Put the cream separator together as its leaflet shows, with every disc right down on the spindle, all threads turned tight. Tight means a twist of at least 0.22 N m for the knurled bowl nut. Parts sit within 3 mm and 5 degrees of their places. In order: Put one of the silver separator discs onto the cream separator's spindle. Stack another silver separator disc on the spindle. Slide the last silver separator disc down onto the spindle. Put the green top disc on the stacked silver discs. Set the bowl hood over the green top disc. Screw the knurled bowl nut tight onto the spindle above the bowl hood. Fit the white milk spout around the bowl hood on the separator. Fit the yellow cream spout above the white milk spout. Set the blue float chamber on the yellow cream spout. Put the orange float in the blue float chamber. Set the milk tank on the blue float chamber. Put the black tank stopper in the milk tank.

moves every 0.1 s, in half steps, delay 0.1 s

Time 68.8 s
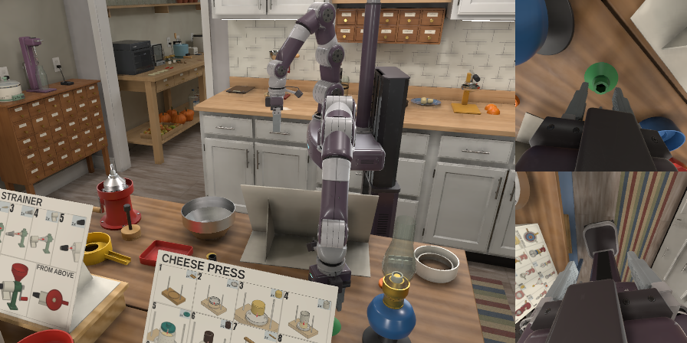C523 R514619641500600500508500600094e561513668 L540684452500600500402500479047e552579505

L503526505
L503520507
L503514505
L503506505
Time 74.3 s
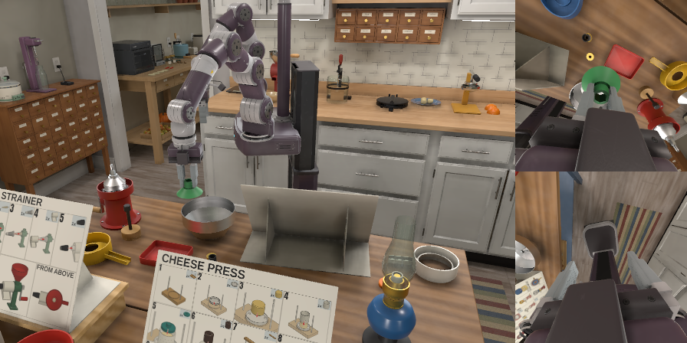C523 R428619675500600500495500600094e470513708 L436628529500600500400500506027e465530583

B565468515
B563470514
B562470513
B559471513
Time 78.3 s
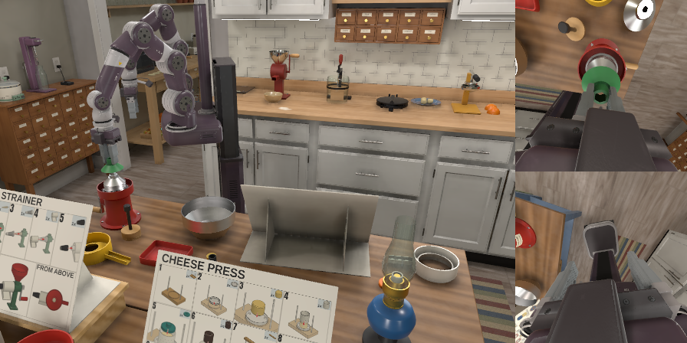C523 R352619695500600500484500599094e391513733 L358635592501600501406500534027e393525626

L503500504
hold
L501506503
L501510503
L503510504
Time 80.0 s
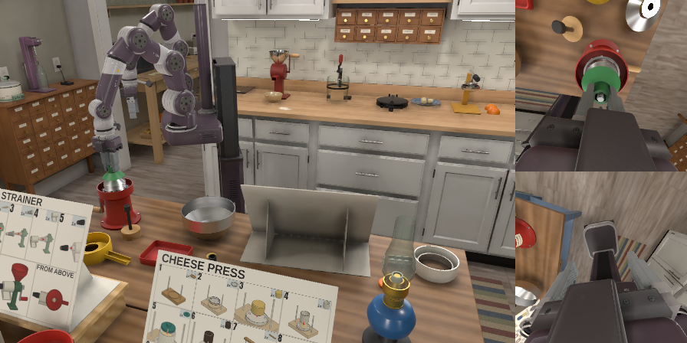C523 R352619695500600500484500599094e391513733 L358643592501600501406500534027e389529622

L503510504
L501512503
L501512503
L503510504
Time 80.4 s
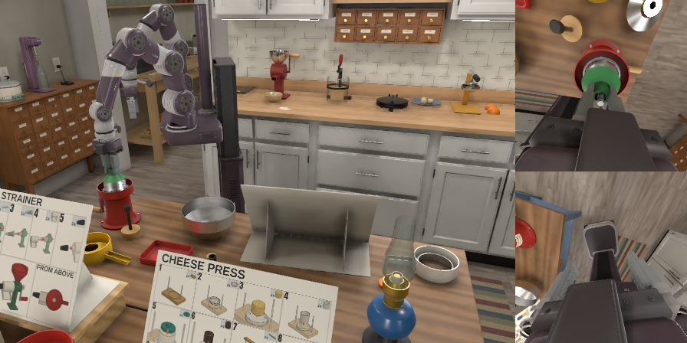C523 R352619695500600500484500599094e391513733 L358646592501600501406500534027e388530621

L503508504
hold
hold
L502502501500500500500
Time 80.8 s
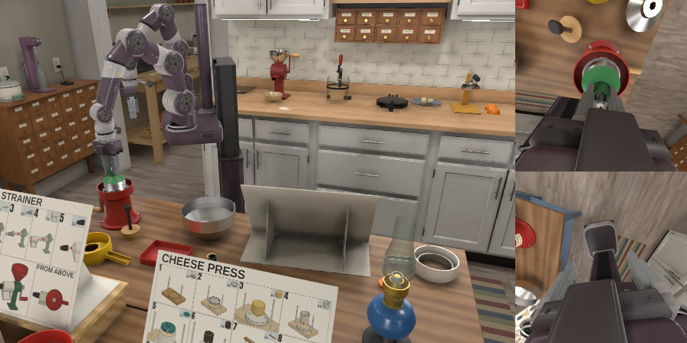C523 R352619695500600500484500599094e391513733 L358646592500600500406500534027e387530621

hold
hold
hold
hold
L503500504
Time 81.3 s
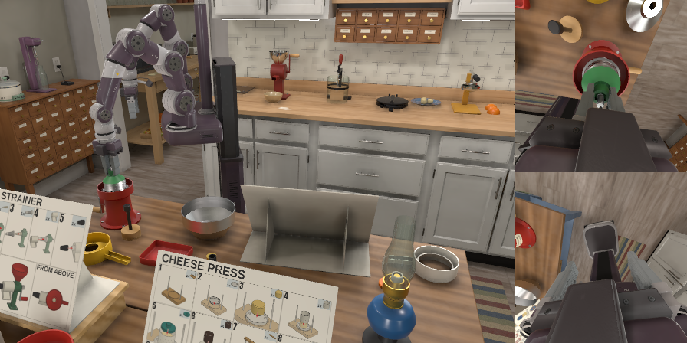C523 R352619695500600500484500599094e391513733 L358646592500600501406500534027e388530621

hold
hold
hold
L503500504500500500520
hold
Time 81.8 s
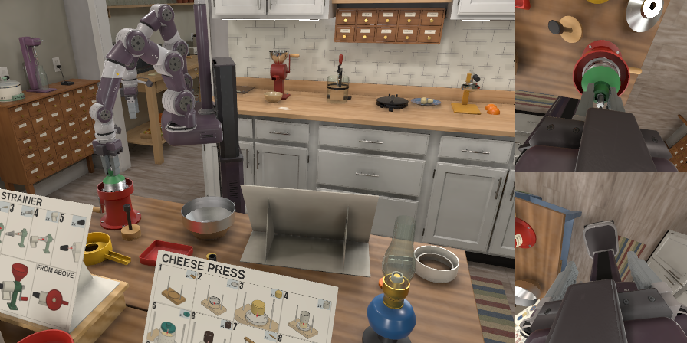C523 R352619695500600500484500599094e391513733 L358646592500600500406500534027e388530621

hold
hold
L503494504
L503478504
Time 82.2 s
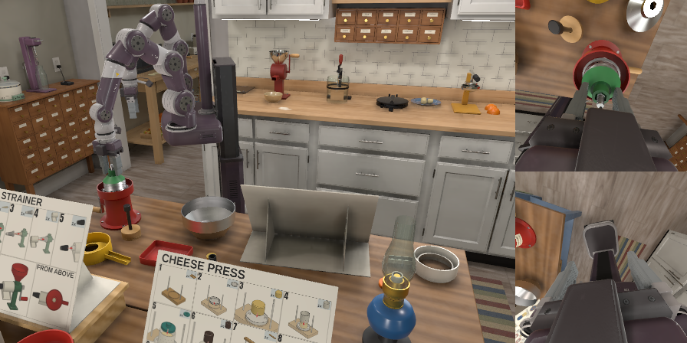C523 R352619695500600500484500599094e391513733 L358646592500600501406500534047e388530621

L502460505
L500440504
L495436497500502500500
L484450483500506500500
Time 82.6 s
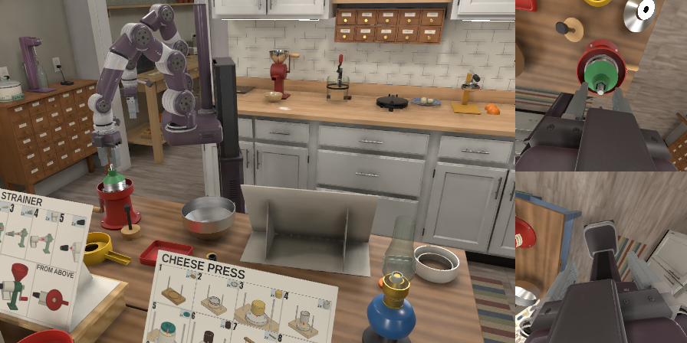C523 R352619695500600500484500599094e391513733 L357636592500600500406500534047e392526625

L466476468500510500512
L448504451500516500500
L437526441500520500500
L437544441498520499500
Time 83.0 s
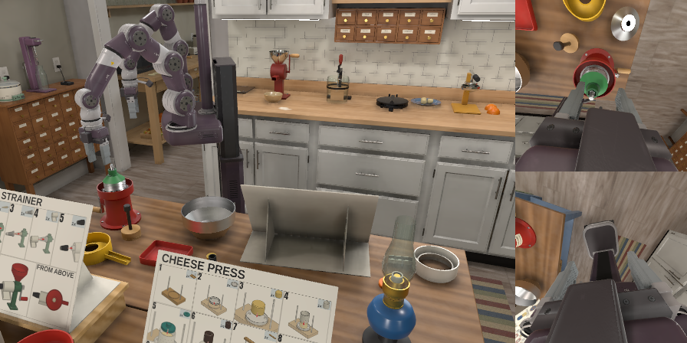C523 R352619695500600500484500599094e391513733 L349633583500600501409500542059e389527623

L442556445497520501500
L447564450498520504500
L452568452498518504500
L455574456497516501500
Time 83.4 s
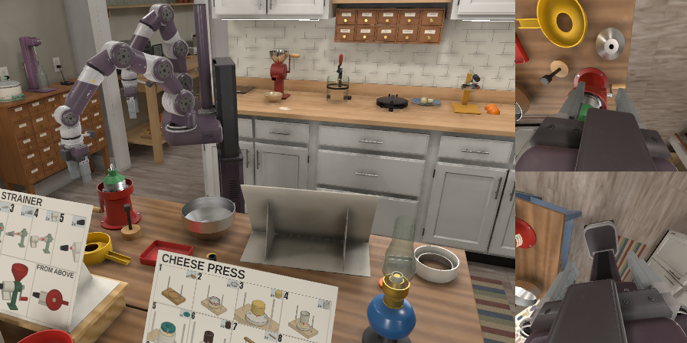C523 R352619695500600500484500599094e392513733 L334647570501600501418500557059e375543608

L457580459497514501500
L463578467498512504500
L473570474498510504500
L484550483496506503500
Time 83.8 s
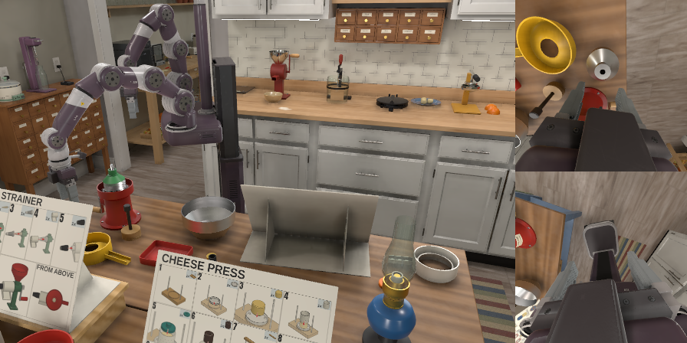C523 R352619695500600500484500599094e392513733 L325663561501600501423500564059e367560601

L492530494497504501500
L499512502
hold
hold
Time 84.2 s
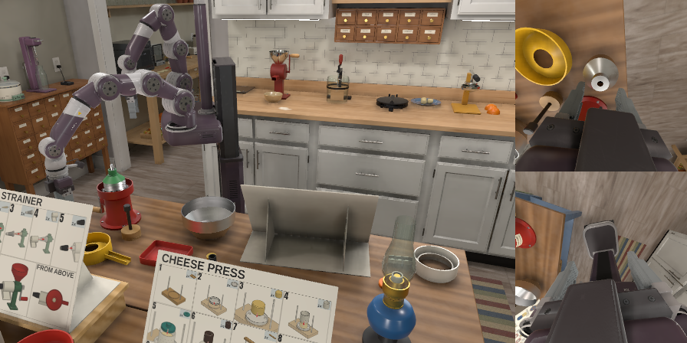C523 R352619695500600500484500599094e392513733 L324667560501600500424500565059e365564600

L503500504499500502500
hold
hold
L505512504
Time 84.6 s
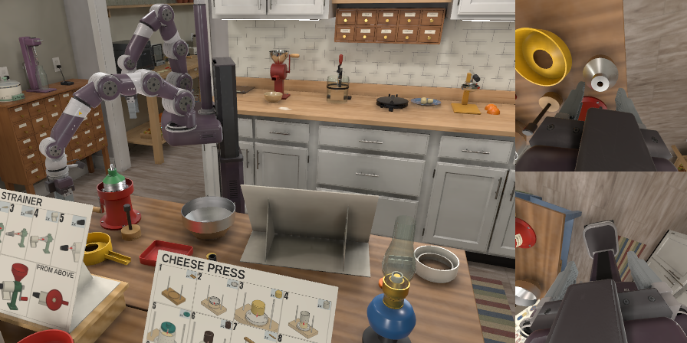C523 R352619695500600500484500599094e392513733 L324667560500600500424500565059e365564600

L505526503
L505536503
L505536504
L505532504
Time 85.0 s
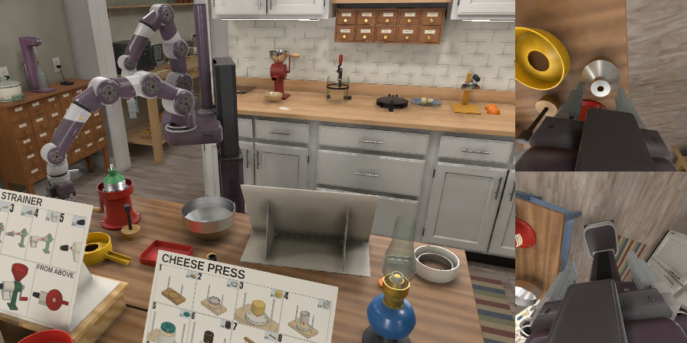C523 R352619695500600500484500599094e392513733 L324674560500600500424500565059e364569598

L505526504
L505518504
L504512506
L503506504
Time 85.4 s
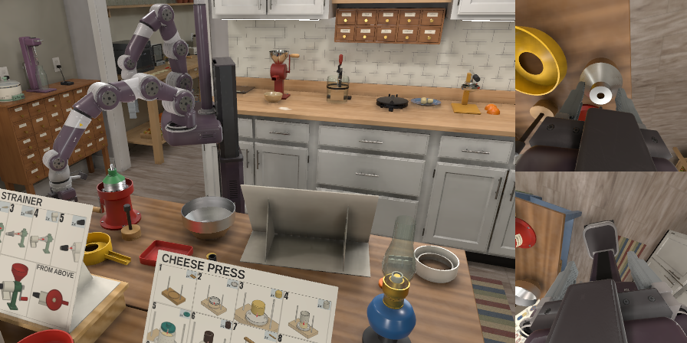C523 R352619695500600500484500599094e392513733 L324678560500600500424500565059e364572598

hold
L503498504
L503498504500500500460
L503498504500500500460
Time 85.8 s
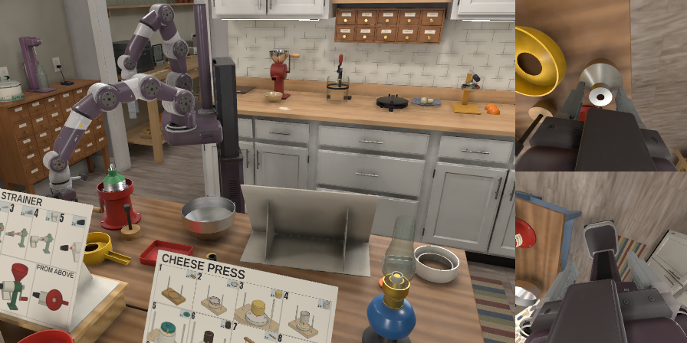C523 R352619695500600500484500599094e392513733 L324679560500600500424500565056e364573598

L503498504499500502460
hold
hold
hold
L503480504
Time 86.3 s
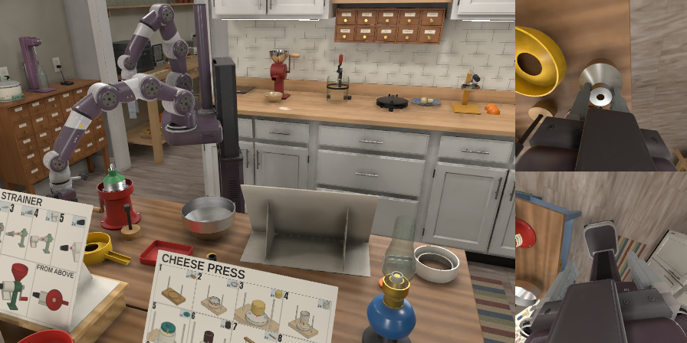C523 R352619695500600500484500599094e392513733 L324679560500600500424500565039e364573598

L503458504
L505432504
L507412508
L512398512
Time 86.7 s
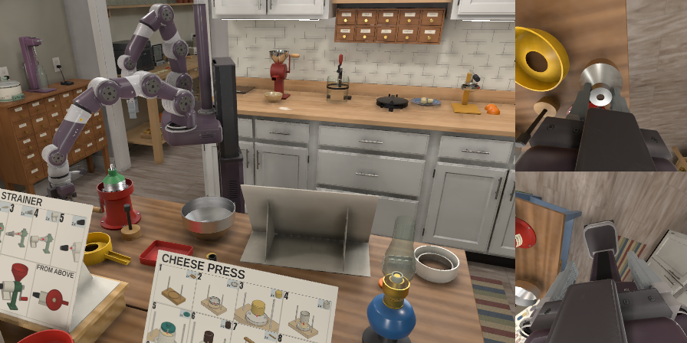C523 R352619695500600500484500599094e392513733 L324671560499600500424500565039e365566599

L515394516
L519396520501502498500
L524398525
L531402533
